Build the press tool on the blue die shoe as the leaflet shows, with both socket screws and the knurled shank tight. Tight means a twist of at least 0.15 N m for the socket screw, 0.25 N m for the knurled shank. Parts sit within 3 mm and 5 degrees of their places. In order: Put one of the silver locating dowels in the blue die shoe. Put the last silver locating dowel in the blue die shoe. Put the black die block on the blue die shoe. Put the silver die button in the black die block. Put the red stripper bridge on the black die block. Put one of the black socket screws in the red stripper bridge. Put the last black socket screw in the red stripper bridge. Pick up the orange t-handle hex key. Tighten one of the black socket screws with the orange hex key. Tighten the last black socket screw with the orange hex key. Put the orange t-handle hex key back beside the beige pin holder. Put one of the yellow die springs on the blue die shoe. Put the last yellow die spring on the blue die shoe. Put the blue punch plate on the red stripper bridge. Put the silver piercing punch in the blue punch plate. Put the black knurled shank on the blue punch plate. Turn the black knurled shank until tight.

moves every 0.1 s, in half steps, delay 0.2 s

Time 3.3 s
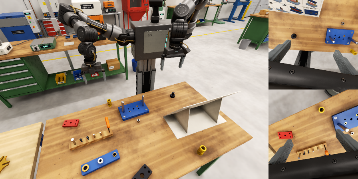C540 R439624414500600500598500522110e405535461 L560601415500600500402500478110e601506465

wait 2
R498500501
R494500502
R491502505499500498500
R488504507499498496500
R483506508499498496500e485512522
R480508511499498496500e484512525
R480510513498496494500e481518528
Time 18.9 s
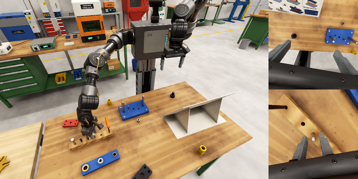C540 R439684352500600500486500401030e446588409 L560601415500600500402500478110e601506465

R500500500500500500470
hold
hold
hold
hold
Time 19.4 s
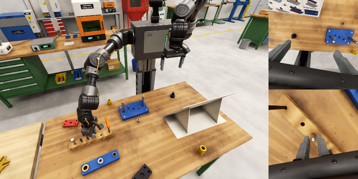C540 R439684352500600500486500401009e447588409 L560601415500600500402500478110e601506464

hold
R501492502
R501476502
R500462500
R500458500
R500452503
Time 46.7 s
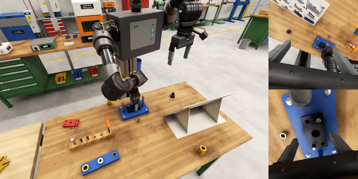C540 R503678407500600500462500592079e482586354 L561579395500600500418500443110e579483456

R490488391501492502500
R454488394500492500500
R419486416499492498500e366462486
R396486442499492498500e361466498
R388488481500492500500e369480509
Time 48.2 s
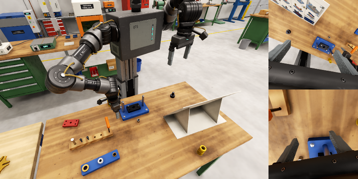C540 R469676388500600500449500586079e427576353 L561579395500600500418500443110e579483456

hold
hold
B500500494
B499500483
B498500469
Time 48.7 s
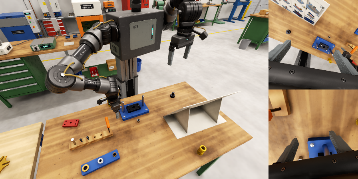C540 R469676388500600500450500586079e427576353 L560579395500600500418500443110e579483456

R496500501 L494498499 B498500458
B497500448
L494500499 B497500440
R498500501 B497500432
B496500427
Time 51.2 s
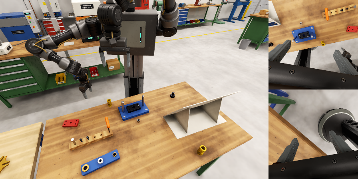C540 R407675437500600500517500599079e353575438 L482579384500600500400500507106e536483418

R459512397500488500500 L527594499500466500460
R454518381500486500500e511488479 L530612499500460500468
R451522373500486500500e518488468 L533624500500458500500e513574423
R450522372500486500500e525494460 L533626500500456500500e517588418
R449522374498486501500e529500456 L534628501500456500500e521602417
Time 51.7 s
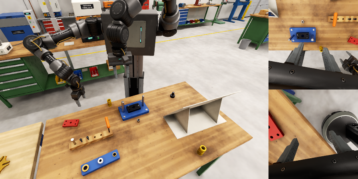C540 R398677412500600501506499600079e354571435 L489602385500600500402500478045e539495405

R454522381497488500500e537506453 L535624503498456501500e517600431
R461522399498490501500 L535624503498458501500e519612434
R469522422498492501500 L535624503500458500500e520616441
R482524455498494501500 L534626504500456500500e528632445
R492522481 L534626501499456498500e525628457
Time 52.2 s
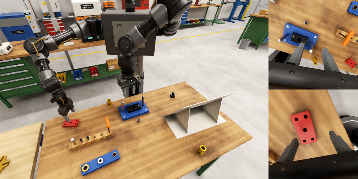C540 R387683384500600501496499600079e363573423 L497634385500600500418500443045e543522387

R498514497 L532624502498458501500e534638466
L534624501498458501500e544650475
L534624504498458501500e543646487
L532622502500460500500e537634499
L526600500500468500500e531610506
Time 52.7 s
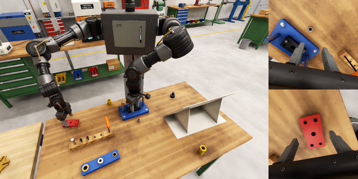C540 R386686382500600500495500600079e365575422 L506666385500600500444500417045e553557379

L520580499499476498500
L510550500497486500500
L504532502
L500516500
L500506500
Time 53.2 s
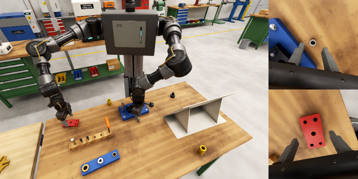C540 R386686382500600500495500600079e365575422 L510684385500600500461500408045e557575381

hold
hold
L500516500
L498534501
L500540503
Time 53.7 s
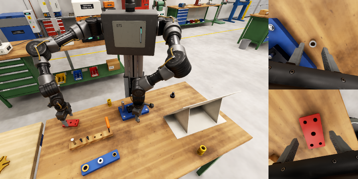C540 R386686382500600500495500600079e365575422 L510686385500600500460500408045e557576381

L501532502
L501518502
hold
hold
hold
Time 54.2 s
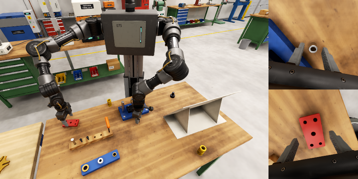C540 R386686382500600500495500600079e365575422 L510692386500600500460500408045e555582382

L500500500501500502460
L502500499501500502460
L502500499500500500460
L500498500500500500466
hold
R500500500
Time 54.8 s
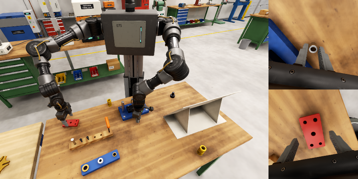C540 R386686382500600500495500600079e365575422 L510692386500600500460500408021e556582382

L500496500
L500486500
L500470503
L498454507
L491446525
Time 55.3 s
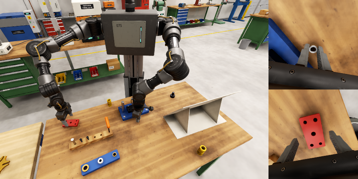C540 R386686382500600500495500600079e365575422 L510690386500600500460500408021e556579382

L483442546
L476454573
L469472590
L468488592
L472496578
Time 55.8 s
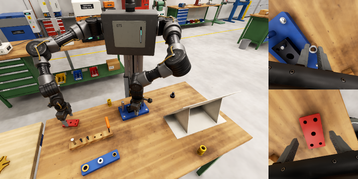C540 R386686382500600500495500600079e365575422 L506678397499600500460500408021e553574381

L482502555
L491508530
L497510512
L499506506
hold
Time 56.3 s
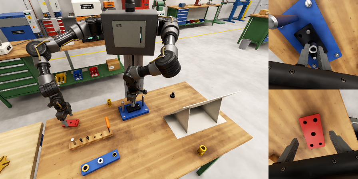C540 R386686382500600500495500600079e365575422 L501678411500600500460500408021e545577383

hold
L500500500
hold
L500508500
L500516500
L500518500
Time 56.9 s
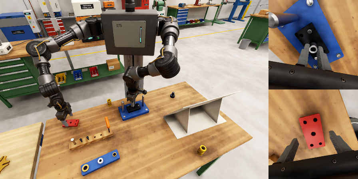C540 R386686382500600500495500600079e365575422 L501679411500600500460500408021e545578383

L500518500
L500518500
L498520501
hold
L498504501
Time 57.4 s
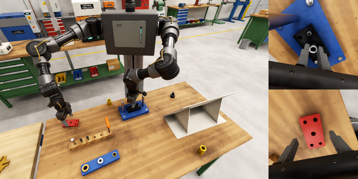C540 R386686382500600500495500600079e365575422 L501683411500600500460500408021e545582384

hold
hold
L500500500500500500534
hold
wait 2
L500500500
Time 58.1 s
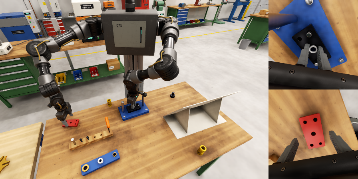C540 R386686382500600500495500600079e365575422 L501685411500600500460500408032e544582384

hold
R500506500 L500494500
R501516502 L500486500
R503528500 L500484500
R503536500 L500490500
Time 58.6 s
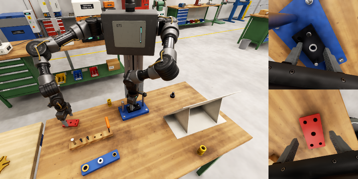C540 R386687382500600500495500600079e366576422 L501684411500600500460500408055e544581384

R502534499
R500526500
R500516500
hold
hold
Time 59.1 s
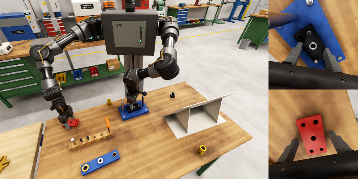C540 R386694382500600500495500600079e368581421 L501682411500600500460500408055e545580384

hold
R500498500500500500460
R500500500500500500460
R500500500500500500460
R500500500500500500460
R502498499500500500460
